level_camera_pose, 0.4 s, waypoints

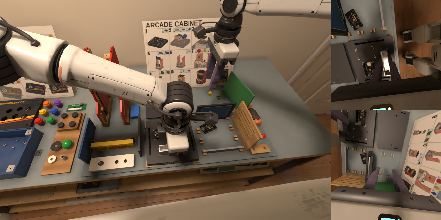R 171 394 425, 0 100 0, -11 0 99, 46. L 25 489 192, 0 100 0, 11 0 -99, 21. Base. Head -8 54. Camera 547, 0 81 59, 100 0 0
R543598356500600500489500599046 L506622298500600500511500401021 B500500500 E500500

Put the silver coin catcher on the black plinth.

R543599356 L506623298500600500511500401036
